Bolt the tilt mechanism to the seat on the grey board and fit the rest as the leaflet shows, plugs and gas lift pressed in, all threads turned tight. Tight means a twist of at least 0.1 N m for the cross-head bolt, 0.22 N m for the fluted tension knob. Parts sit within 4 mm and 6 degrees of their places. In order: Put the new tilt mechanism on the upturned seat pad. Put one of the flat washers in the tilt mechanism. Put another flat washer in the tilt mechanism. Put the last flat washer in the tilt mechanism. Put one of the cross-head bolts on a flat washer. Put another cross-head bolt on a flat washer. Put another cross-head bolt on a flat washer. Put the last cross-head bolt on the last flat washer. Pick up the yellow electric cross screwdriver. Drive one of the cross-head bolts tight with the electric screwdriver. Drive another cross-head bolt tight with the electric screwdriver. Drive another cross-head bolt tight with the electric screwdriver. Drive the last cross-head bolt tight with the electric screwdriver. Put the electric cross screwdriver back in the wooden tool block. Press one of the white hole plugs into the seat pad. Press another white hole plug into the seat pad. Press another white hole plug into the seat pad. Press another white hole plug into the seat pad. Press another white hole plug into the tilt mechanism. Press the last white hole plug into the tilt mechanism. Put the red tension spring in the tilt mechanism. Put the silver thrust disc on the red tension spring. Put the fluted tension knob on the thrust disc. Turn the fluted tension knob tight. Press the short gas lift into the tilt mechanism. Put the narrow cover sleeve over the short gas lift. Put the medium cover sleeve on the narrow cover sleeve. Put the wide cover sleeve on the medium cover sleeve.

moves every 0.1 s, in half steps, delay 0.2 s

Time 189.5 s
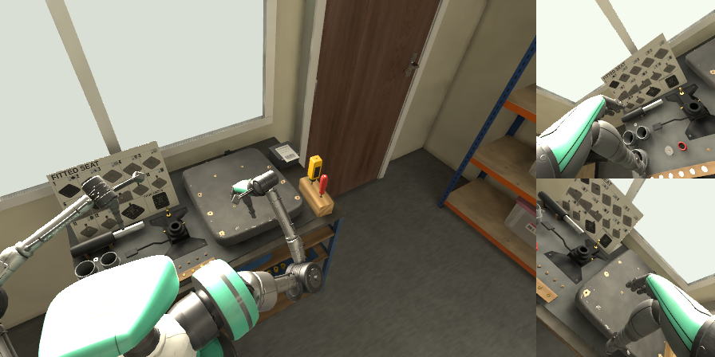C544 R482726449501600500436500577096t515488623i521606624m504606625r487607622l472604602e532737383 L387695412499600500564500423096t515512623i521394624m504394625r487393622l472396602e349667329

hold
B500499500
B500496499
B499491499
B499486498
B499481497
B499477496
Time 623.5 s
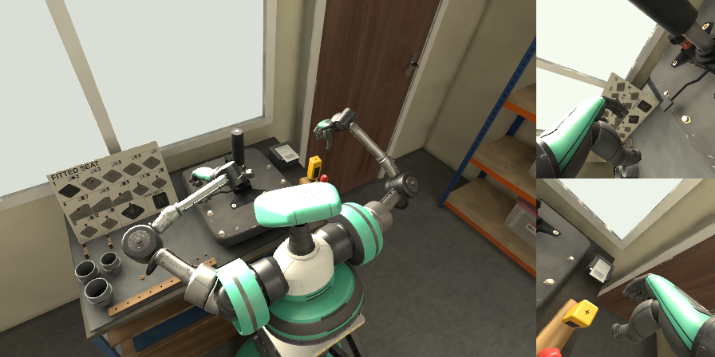C544 R564712526510599510461495592055t515512625i521582626m504582626r487583622l472585609e627714461 L440718457459590490556517419069t515495624i524411626m506411625r490460566l479461560e414693381

L453508474516468488500e489480449
L451512473515468490500e488496455
L451510473516466491500e490508465
L453512474516466493500e489512466
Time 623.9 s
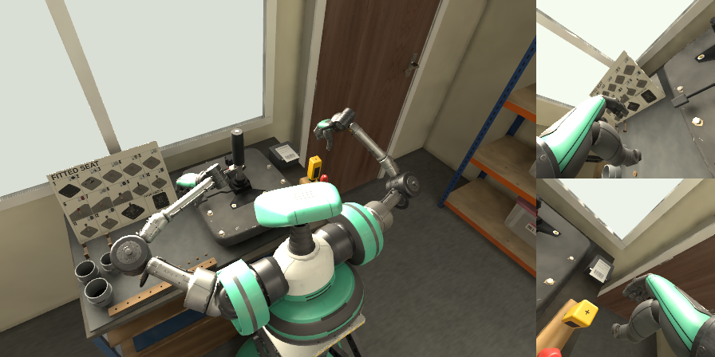C544 R564712526511599510461495592055t515512625i521582626m504582626r487583622l472585609e627714461 L430721452472596493575518436069t515495624i524411626m506411625r490460566l479461560e411690370

L454514472516466495500
L455512473517466498500
L455514473517466498500
L454516475516466500500
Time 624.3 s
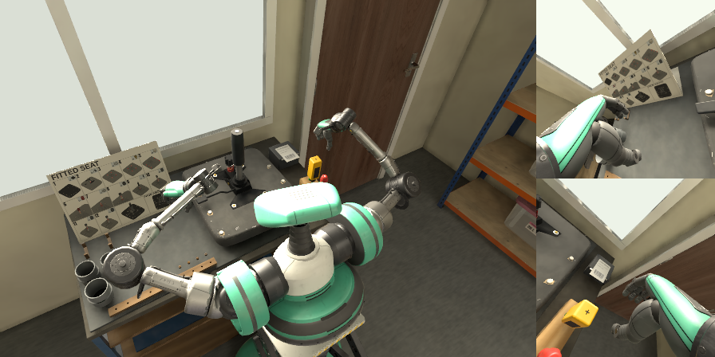C544 R564712526510599510461495592055t515512625i521582626m504582626r487583622l472585609e627714461 L420724446478598499589520460069t515495624i524411626m506411625r490460566l479461560e409693363

L454516475517466502500
L454516475516466504500
L456518476516466504500
L456518476517466502500
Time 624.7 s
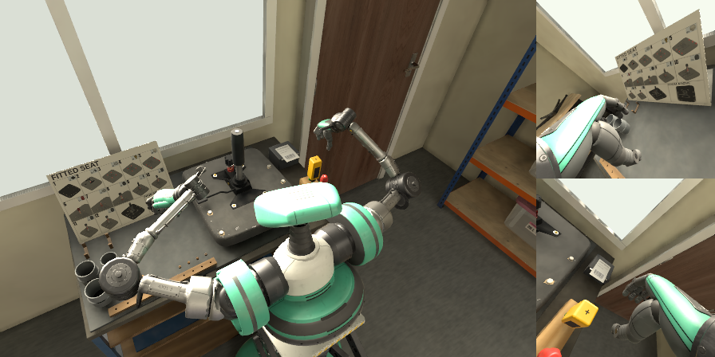C544 R564712526510599510461495592055t515512625i521582626m504582626r487583622l472585609e627714461 L410727441477597506596524487069t515495624i524411626m506411625r490460566l479461560e408697358

L456518476515466501500e498506483
L455520478515466501500e500504488
L455520478516466504500
L458522477516466504500
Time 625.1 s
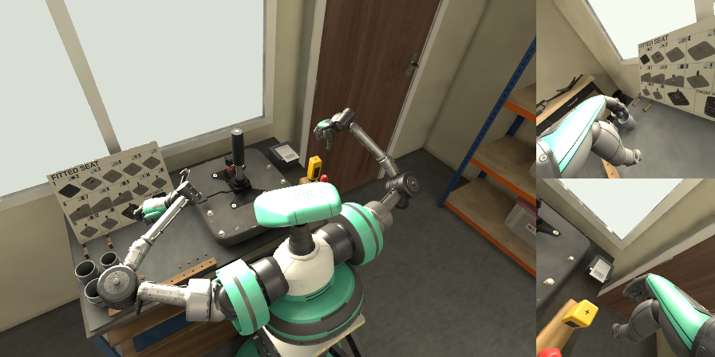C544 R564712526510599510461495592055t515512625i521582626m504582626r487583622l472585609e627713461 L401731436473596511596525514069t515495624i524411626m506411625r490460566l479461560e407699354

L457520479517466502500e499506493
L457522479517466502500e500498491
L459524480517466502500e500502496
L459524480517466502500e500506500
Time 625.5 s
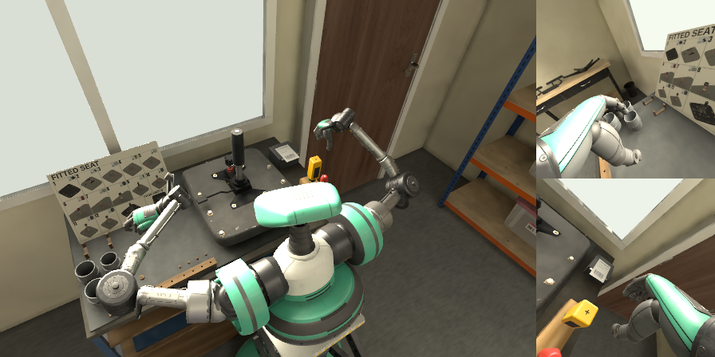C544 R564713526511599510461495592055t515512625i521582626m504582626r487583622l472585609e627714461 L391736432468593516588523541069t515495624i524411626m506411625r490460566l479461560e407701352

L459528480517466502500e499508497
L460526482517466502500e499510502
L460528482515466501500
L460530481515466501500
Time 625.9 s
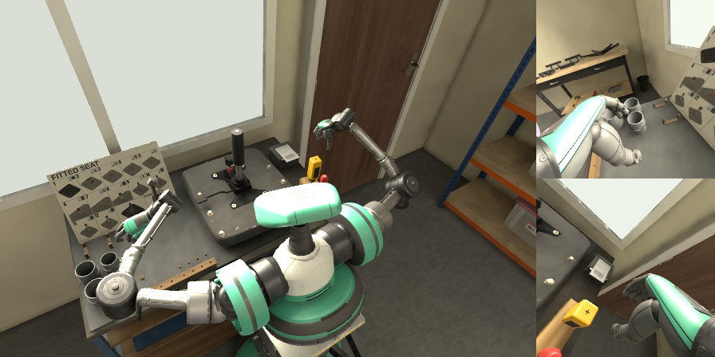C544 R564712526510599510461495592055t515512625i521582626m504582626r487583622l472585609e627714461 L382742428461590519574518565069t515495624i524411626m506411625r490460566l479461560e407703351

L460528482516466504500
L460530482516464504500
L457536483517466502500
L451544482517468502500
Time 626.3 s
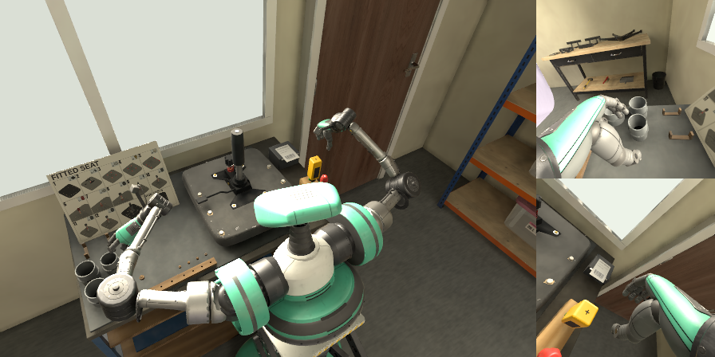C544 R564712526511599510461495592055t515512625i521582626m504582626r487583622l472585609e627714461 L372748424455587519554510584069t515495624i524411626m506411625r490460566l479461560e406706352

L449546481512474502500
L454544484508484502500
L468530487504492502500
L485512494
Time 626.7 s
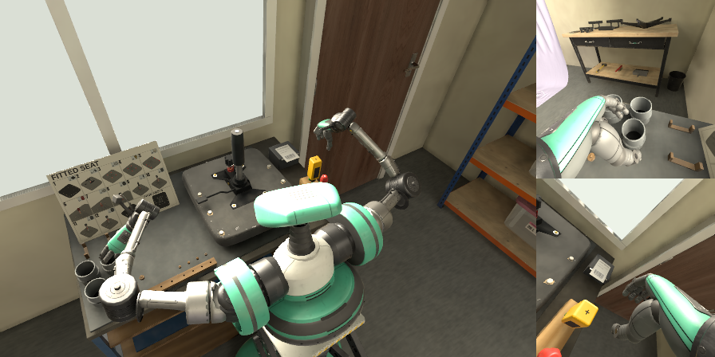C544 R564712526510599510461495592055t515512625i521582626m504582626r487583622l472585609e627714461 L362757420450585517534501594069t515495624i524411626m506411625r490460566l479461560e406709353

L498502499
hold
hold
L503518499e500498504
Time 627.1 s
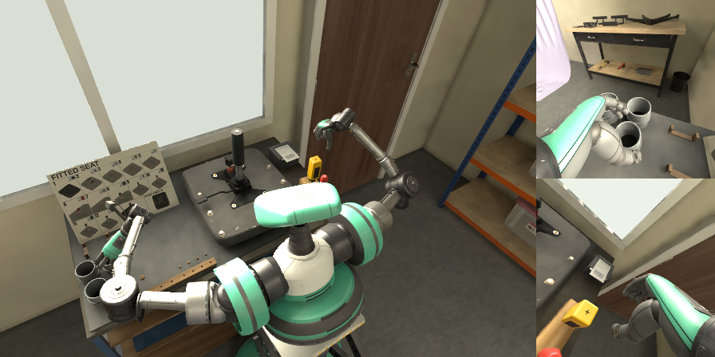C544 R564712526511599510461495592055t515512625i521582626m504582626r487583622l472585609e627714461 L359760419449584517532501595069t515495624i524411626m506411625r490460566l479461560e406710353

L503536499501500498500t500497500i500502500m500503500
L502534501t500495500i500504500m500505500
L500526500m500505500
L501514498t500495500i500504500m500505500
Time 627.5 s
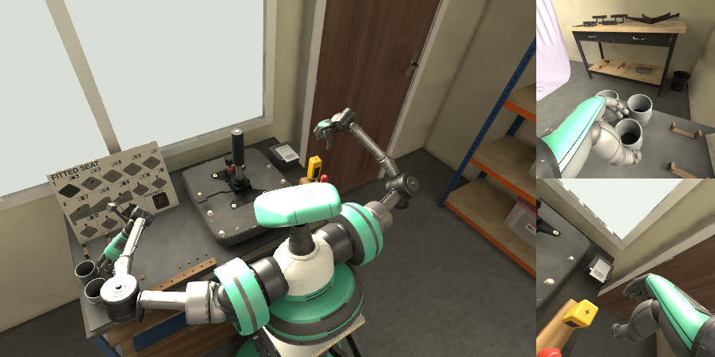C544 R564712526511599510461495592055t515512625i521582626m504582626r487583622l472585609e627714461 L359766419449585517532500595065t515493624i524413626m506414625r490460566l479461560e406711354

L501504498t500496500i500504500m500505500
Lt500496500i500504500m500505500
Lt500496500i500505500m500505500
Lt500501500i500505500m500499500
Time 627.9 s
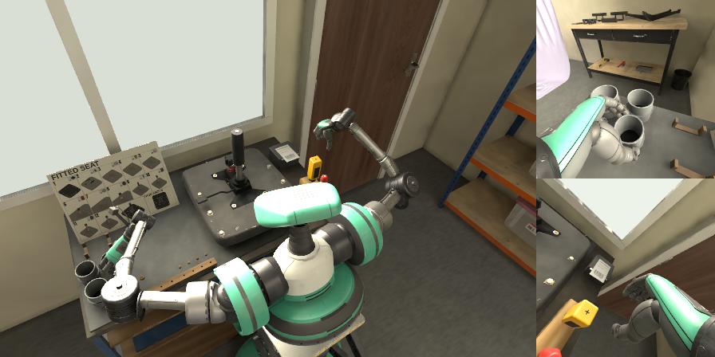C544 R564712526511599510461495592055t515512625i521582626m504582626r487583622l472585609e627714461 L359768419449585517532500595055t515489624i524418626m506419625r490460566l479461560e406711354

Lt500499500i500500499m500501500
Lt500491499i500503499m500504499r500500499l500500499
Lt501481498i499506499m500509498r500500497l500500497
Lt501476496i499510499m500511497
Lt501478497r500500497l501500497
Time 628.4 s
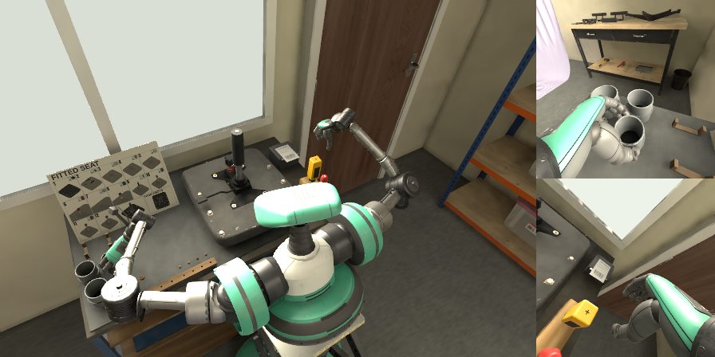C544 R564712526511599510461495592055t515512625i521582626m504582626r487583622l472585609e627714461 L359768419449585517532500595054t515488624i524419625m506420625r490460566l479461560e406711354

L500494500t501478496i499512499m500513497r500500497l501499497
L504470502500502500500r500500497
L507442504500504500500r500500497l500500498
L512416507500512500500r500500497l500500498
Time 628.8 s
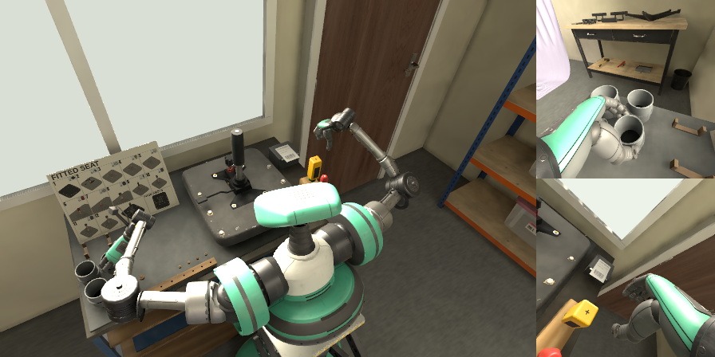C544 R563712526511599510461495592055t515512625i521582626m504582626r487583622l472585609e627714461 L359765419450585518533500594052t515487624i524420625m506421625r490460561l479460555e406711354

L517400511500518500500e503468479
L520396513500524500500r500499497l500499498
L524396518500526500500
L528400520500528500500
